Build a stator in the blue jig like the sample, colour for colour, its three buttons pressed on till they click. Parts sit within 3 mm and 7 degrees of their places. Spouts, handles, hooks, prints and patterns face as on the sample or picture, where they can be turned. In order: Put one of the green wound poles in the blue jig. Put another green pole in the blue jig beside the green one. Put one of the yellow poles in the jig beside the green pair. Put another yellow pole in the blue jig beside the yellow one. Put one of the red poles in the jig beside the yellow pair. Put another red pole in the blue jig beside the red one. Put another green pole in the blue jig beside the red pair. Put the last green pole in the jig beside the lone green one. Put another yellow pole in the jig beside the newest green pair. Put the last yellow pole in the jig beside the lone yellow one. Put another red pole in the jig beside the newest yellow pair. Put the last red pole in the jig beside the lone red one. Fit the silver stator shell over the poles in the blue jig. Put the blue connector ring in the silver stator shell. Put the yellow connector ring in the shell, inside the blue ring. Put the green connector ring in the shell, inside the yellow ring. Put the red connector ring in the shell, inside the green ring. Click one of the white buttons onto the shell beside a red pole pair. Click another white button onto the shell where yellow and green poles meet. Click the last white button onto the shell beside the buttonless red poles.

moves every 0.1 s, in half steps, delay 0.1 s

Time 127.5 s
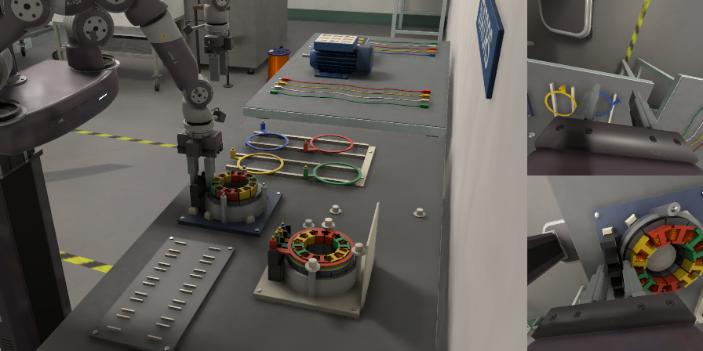C528 R466660546500600500595500470030e429545535 L470629659500600501529499596054e431519634

R497498499
L497496499
hold
R496486498 L504504500500494500500
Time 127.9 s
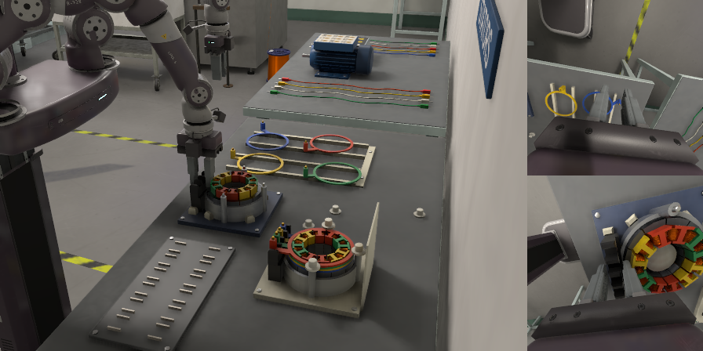C528 R466660546500600500595500470030e429545536 L470629659500600501529499596026e431519634

R495466496 L519520500500484500500
R491446475 L543542501500466500500
R477436439 L568564502502448499500
R465440406 L584578501501436497500
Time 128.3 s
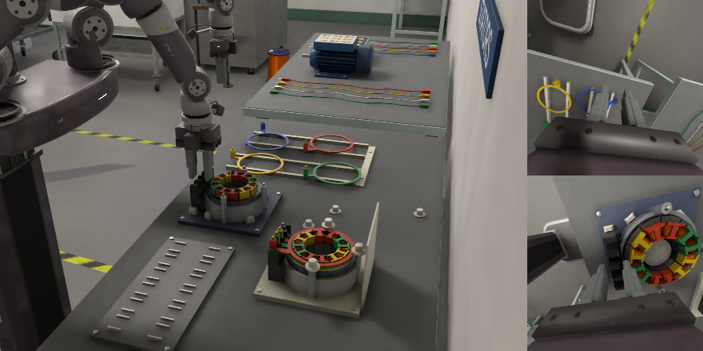C528 R465654544500600500595500470030e427540534 L474634659500600500517500599026e436524635

R457454385 L590584499501432497500
R452464374 L585584500501432497500
R451470372 L578580500501438497500
R451470372 L560568502501452497500
